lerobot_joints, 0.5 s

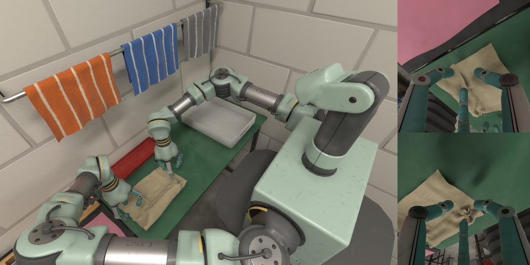R joints 95 4 -110 80 -96 84 26, 480 45 873, -15 6 -99, -93 -34 12, 44, tips 0 -30 147, 26 15 147, -26 15 147. L joints 103 42 -123 94 -95 81 20, 487 259 872, -16 -7 -99, 99 -1 -15, 43, tips 0 30 147, 25 -15 147, -26 -15 147. Torso joints 347. Base. Camera 49 362 1625, 45 -53 -72, -78 -62 -3
{"right_j1.pos": 95.0, "right_j2.pos": 4.3, "right_j3.pos": -110.3, "right_j4.pos": 80.0, "right_j5.pos": -96.0, "right_j6.pos": 84.0, "right_j7.pos": 26.4, "right_grip.pos": 31, "right_thumb_x.pos": 0.0, "right_thumb_y.pos": -30.0, "right_thumb_z.pos": 146.6, "right_index_x.pos": 25.7, "right_index_y.pos": 14.7, "right_index_z.pos": 146.9, "right_middle_x.pos": -25.9, "right_middle_y.pos": 15.0, "right_middle_z.pos": 146.5, "left_j1.pos": 102.8, "left_j2.pos": 42.1, "left_j3.pos": -122.8, "left_j4.pos": 94.1, "left_j5.pos": -94.9, "left_j6.pos": 81.2, "left_j7.pos": 20.2, "left_grip.pos": 31, "left_thumb_x.pos": 0.0, "left_thumb_y.pos": 30.0, "left_thumb_z.pos": 146.6, "left_index_x.pos": 25.4, "left_index_y.pos": -14.7, "left_index_z.pos": 146.6, "left_middle_x.pos": -25.7, "left_middle_y.pos": -15.0, "left_middle_z.pos": 146.9, "t1.pos": 347.4, "forward.pos": 0.0, "left.pos": 0.0, "turn_left.pos": 0.0}

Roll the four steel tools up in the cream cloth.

{"right_j1.pos": 96.8, "right_j2.pos": 4.6, "right_j3.pos": -110.2, "right_j4.pos": 81.5, "right_j5.pos": -98.0, "right_j6.pos": 83.1, "right_j7.pos": 32.5, "right_grip.pos": 31, "right_thumb_x.pos": 0.0, "right_thumb_y.pos": -29.9, "right_thumb_z.pos": 146.6, "right_index_x.pos": 25.2, "right_index_y.pos": 14.7, "right_index_z.pos": 146.8, "right_middle_x.pos": -25.5, "right_middle_y.pos": 14.9, "right_middle_z.pos": 146.5, "left_j1.pos": 104.7, "left_j2.pos": 42.6, "left_j3.pos": -122.8, "left_j4.pos": 96.4, "left_j5.pos": -97.8, "left_j6.pos": 80.0, "left_j7.pos": 23.3, "left_grip.pos": 31, "left_thumb_x.pos": 0.0, "left_thumb_y.pos": 29.8, "left_thumb_z.pos": 146.6, "left_index_x.pos": 25.6, "left_index_y.pos": -14.7, "left_index_z.pos": 146.5, "left_middle_x.pos": -25.3, "left_middle_y.pos": -14.9, "left_middle_z.pos": 146.8, "t1.pos": 347.4, "forward.pos": 0.0, "left.pos": 0.0, "turn_left.pos": 0.0}
